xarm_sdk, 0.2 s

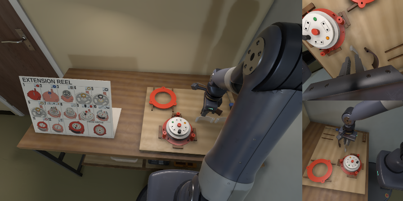R 438 -72 913, 0 1 -100, 98 -19 0, 16. Base. Camera 16 159 1511, 62 5 -78, 7 -100 0
arm.set_servo_cartesian([438.4, -72.0, 912.7, 180.0, -0.7, 79.0])
arm.set_gripper_position(122)
base.move(0.0, 0.0, 0.0)

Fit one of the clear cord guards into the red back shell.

arm.set_servo_cartesian([450.2, -91.3, 906.6, 179.7, -0.2, 87.8])
base.move(-0.1, 0.0, 0.0)
